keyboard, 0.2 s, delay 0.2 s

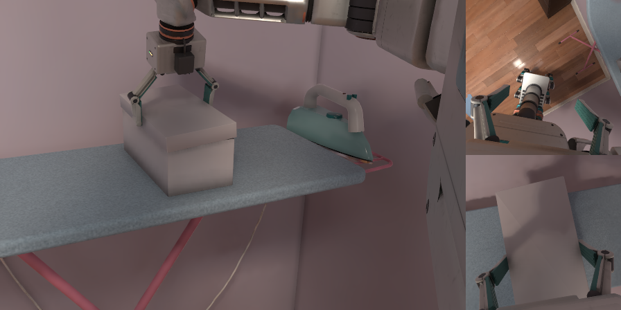R -111 290 988, -7 95 31, 88 -9 47, 141. L -72 10 331, 0 100 0, 29 0 96, 144. Camera 1281, 1 35 94, 100 -4 0

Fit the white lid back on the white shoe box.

R> f16 s1 k3 j2 x5
